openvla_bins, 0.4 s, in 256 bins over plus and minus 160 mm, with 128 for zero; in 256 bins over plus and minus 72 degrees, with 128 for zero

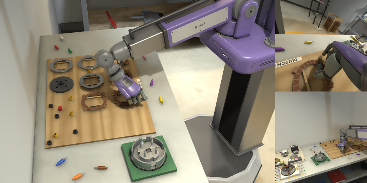R -7 33 1402, 13 62 78, 78 42 -46, 18, tips 17 22 104, 17 74 106, 6 37 87, -9 31 78, -19 33 70. Base. Camera 1847, 0 -74 -67

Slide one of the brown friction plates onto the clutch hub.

128 134 133 128 128 128 49 128 128 128 128 128 128 128 128 128 128 128 128 128 128 128 128 128 128
